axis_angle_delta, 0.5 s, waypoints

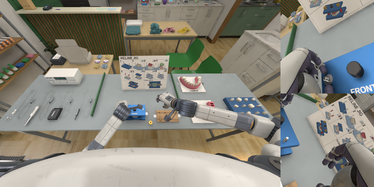R 443 -146 147, 25 1 -97, 78 59 20, 39, tips 15 20 124, 23 73 125, 6 74 125, -10 40 66, -21 39 60. L 429 107 71, 0 0 -100, -96 -27 0, 14, tips 16 -26 107, 17 -65 108, 6 -44 64, -10 -42 58, -21 -41 52. Base. Head 0 54. Camera 123 0 712, 58 0 -81, 0 -100 0

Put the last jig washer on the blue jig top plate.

right position: 0.0 0.0 0.0; gripper: 3.9; thumb: 0.0 0.0 0.0; index: 0.0 0.0 0.0; middle: 0.0 0.0 0.0; ring: 0.0 0.0 0.0; little: 0.0 0.0 0.0
left position: 0.9 0.9 2.5; rotation: -0.01 -0.01 -1.00 5.2; gripper: 1.7; thumb: 0.1 0.2 -0.1; index: -0.1 -0.5 0.0; middle: 0.0 0.1 0.9; ring: 0.0 0.1 0.8; little: 0.0 0.1 0.5
base: 0.0 0.0 0.0
